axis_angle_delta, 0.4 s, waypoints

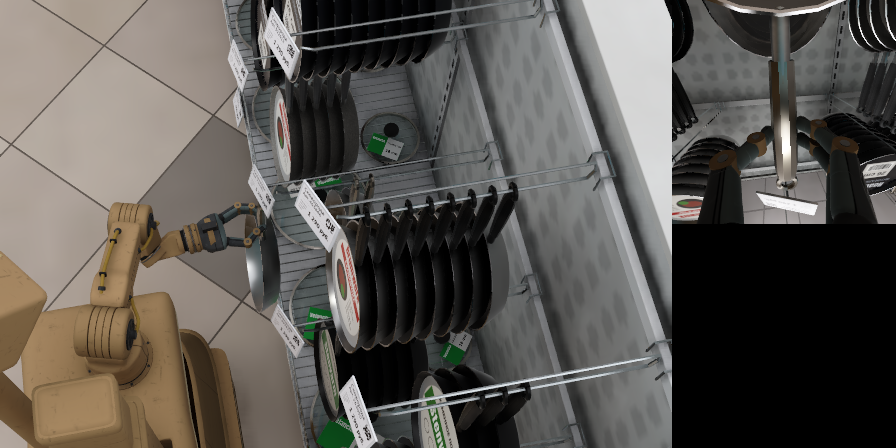R 333 -295 607, 10 -100 0, 100 10 0, 18, tips 0 -15 121, 10 17 123, -10 17 123. Camera -519 -236 2524, 39 -10 -92, -19 -98 3

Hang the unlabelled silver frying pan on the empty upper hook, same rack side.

position: 0.1 4.3 3.5; rotation: 0.92 0.01 0.39 0.1; gripper: 0.3; thumb: 0.0 2.9 -1.7; index: 0.0 -2.6 -1.2; middle: 0.0 -2.4 -1.1
